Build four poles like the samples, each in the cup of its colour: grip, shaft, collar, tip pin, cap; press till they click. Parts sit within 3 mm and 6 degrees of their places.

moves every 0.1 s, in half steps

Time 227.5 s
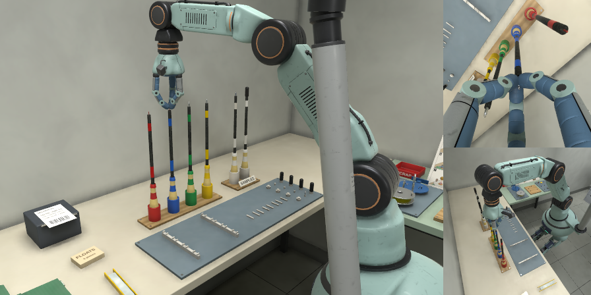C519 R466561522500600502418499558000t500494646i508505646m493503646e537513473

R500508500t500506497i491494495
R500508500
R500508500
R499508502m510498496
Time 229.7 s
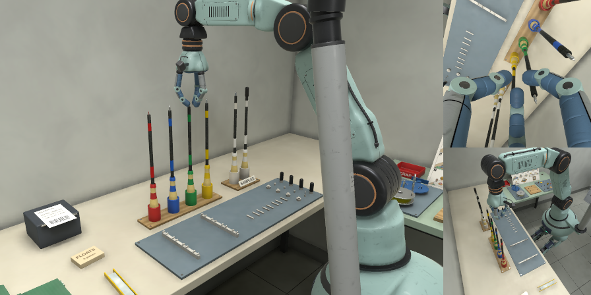C519 R486561525500600499434501575015t500484647i514508646m486508647e551504468

R598562526497532498500
R598566526498534499500
R596566527499532497500
R596568527499532497500
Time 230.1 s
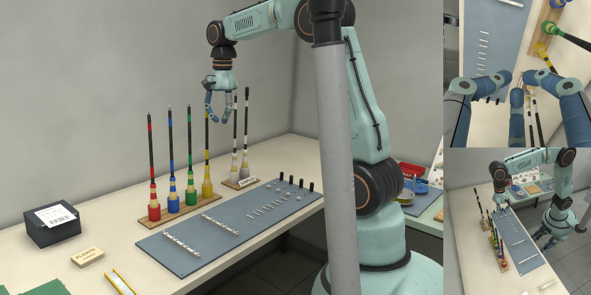C519 R507575530500600497454503589015t500484647i513508646m486508647e561500465

R596570527501534498500
R596570527501534498500
R596570527501534498500
R595570528501534498500
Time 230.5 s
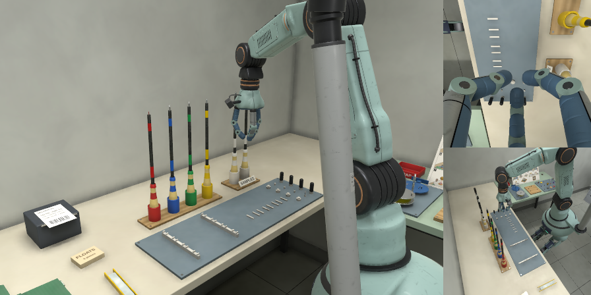C519 R528591535500600497478503598015t500484647i513508646m486508647e565498464

R593570527501534498500
R594572525501536498500
R595572528502536497500
R593570527502536497500
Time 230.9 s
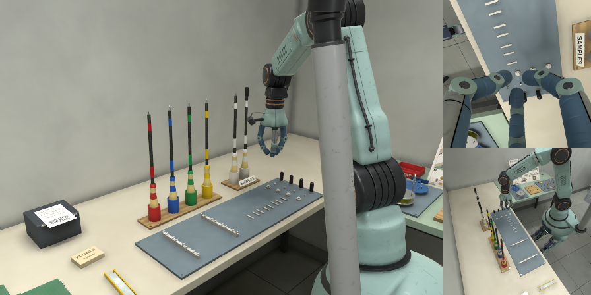C519 R549607541499600497505503600015t500484647i513508646m486508647e567500470

R595572528501536498500
R593574527503536499500
R590574525504536498500
R579570522502532497500
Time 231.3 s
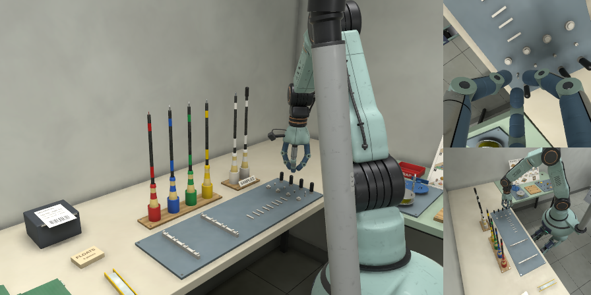C519 R570623547499600499532501595015t500484647i513508646m486508647e570504481

R564564520501526498500
R540554513503516499500
R521544505503508499500
R506526502501504498500
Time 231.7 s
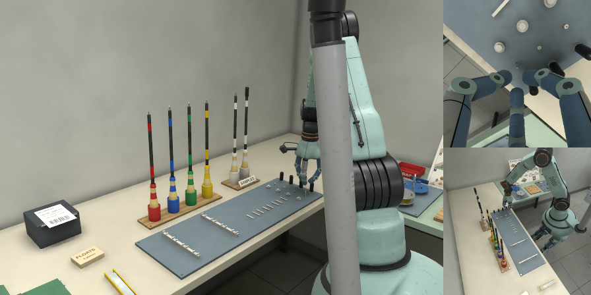C519 R579635549499600500545501589015t500484647i513508646m486508647e573509490

hold
hold
hold
hold
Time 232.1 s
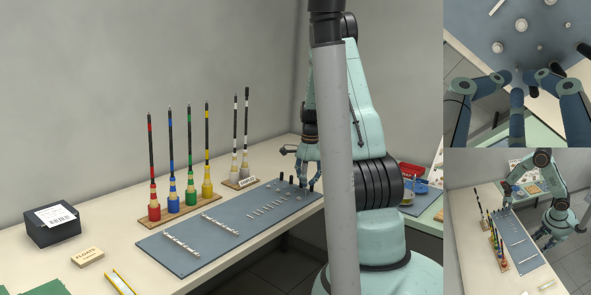C519 R580636550500600500546500589015t500484647i513508646m486508647e573510491

R501512498
R501524498
R500530500
R500530500
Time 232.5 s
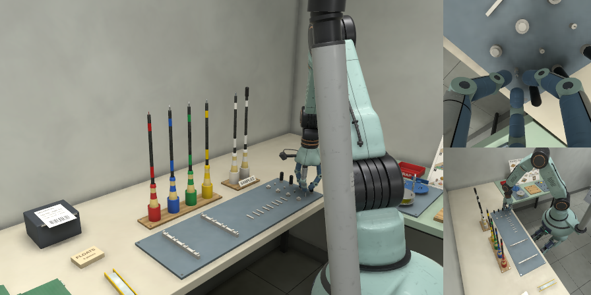C519 R580641549500600500546500589015t500484647i513508646m486508647e573512493

R500528500
R500520500
R500510500
hold
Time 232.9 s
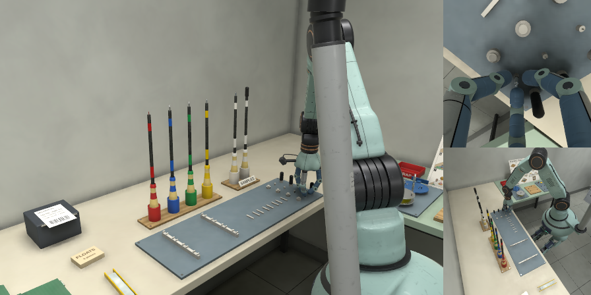C519 R580645549500600500545500589015t500484647i513508646m486508647e573514496

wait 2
Rt500505500i496498500m505498500
hold
Rt500505500i496498500m505497500
Rt500505500i496497500m505497500
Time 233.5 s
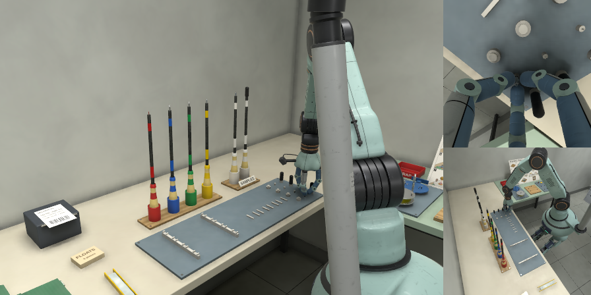C519 R580645549500600500545500589007t500489647i510506646m490506647e573514496

Rt500505500i496497500m505497500
Rt500505500i496497500m505497500
Rt500501499i499499499m502499499
Rt500504497i495497497m506496496
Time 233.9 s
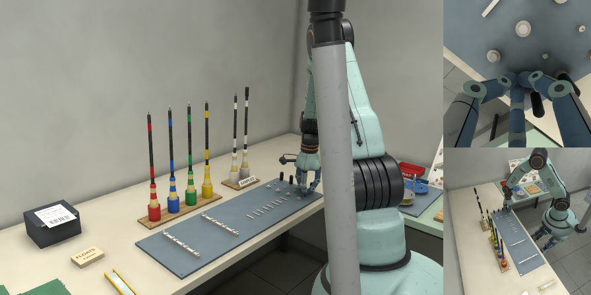C519 R580645549500600500545500589001t500492648i508505647m493504648e573514496

Rt500506496i493496495m508495494
Rt500506497m507496495
Rm506497496
Ri494497497
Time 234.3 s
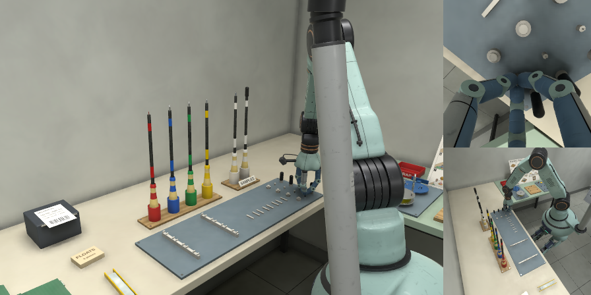C519 R580645549500600500545500589000t500492647i508504646m493504646e573514496

R500500500
R500498500
R501480498
R499462497
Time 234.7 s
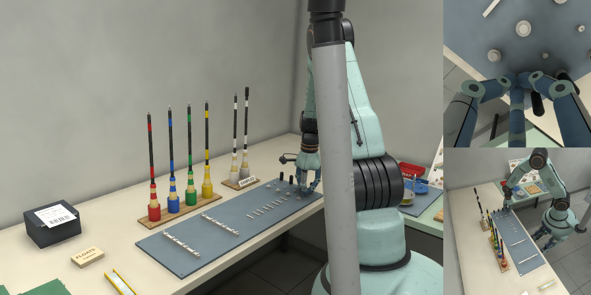C519 R580643549500600500545500589000t500492646i508505646m493504646e573513495

R484452492500492500500
R464448485497484501500
R441440479496476499500
R423432474496468499500
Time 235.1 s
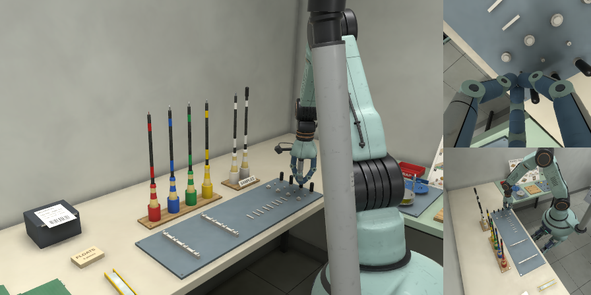C519 R572631546500600499536501593000t500492646i508505646m493504646e570507486

R410428468494462501500
R406428465494460501500
R403430465494460501500
R403430465496462502500
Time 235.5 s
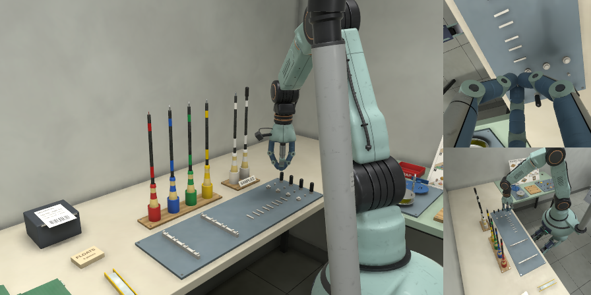C519 R552616539501600496507504600000t500492646i508505646m493504646e566501473

R403430465496462502500
R403428465496462502500
R400430466496464502500
R400432466496464502500
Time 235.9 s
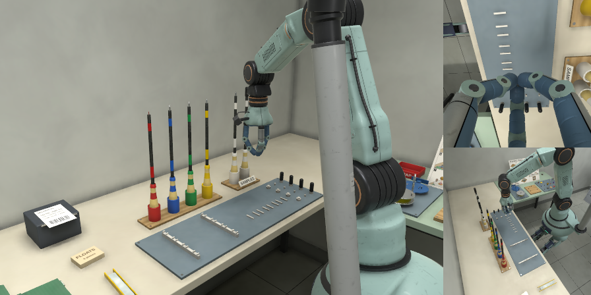C519 R531600532502600494479506598000t500492646i508505646m493504646e564499466

R400430466496466502500
R403430465499468502500
R402432467499470502500
R400432466499472502500
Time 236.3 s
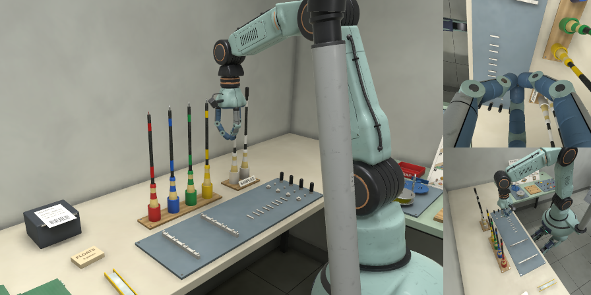C519 R509584524503600494456507589000t500492646i508505646m493504646e561499464

R400434466499472502500
R403434465501474503500i494496496m506497497
R400434466502474501500
R397436466503474502500
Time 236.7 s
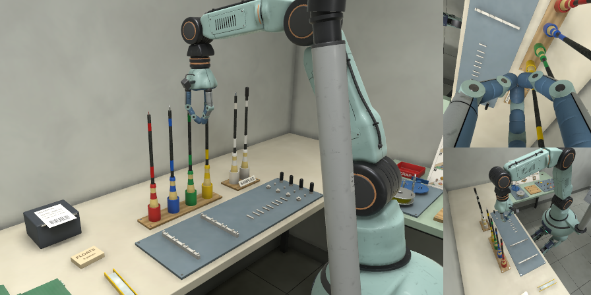C519 R487569517504600496438506578000t500492646i508504646m493504647e553503466

R396440468503472502500
R396442468502470504500
R400452473504466505500
R410466480504466505500
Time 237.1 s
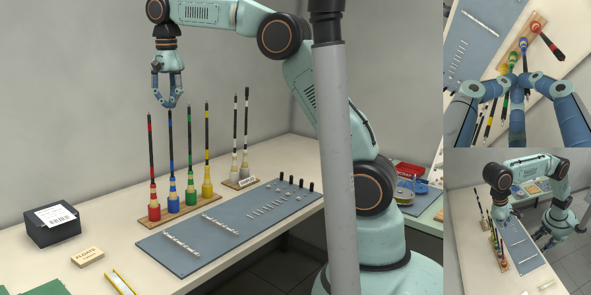C519 R468558511503600499424503565000t500492646i508504646m493504647e537511469

R426484484503470507500
R445502489504476505500
R471514497502486504500
R488522499
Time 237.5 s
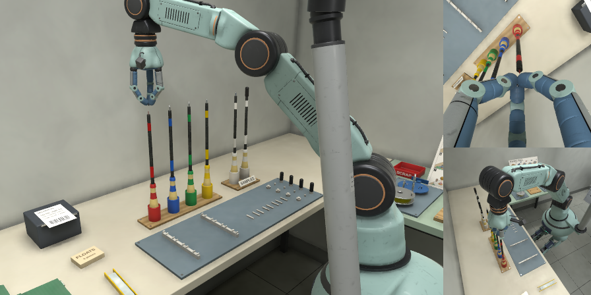C519 R453556508500600502412499548000t500492646i508504646m493504647e527519470

R499518502
hold
hold
hold
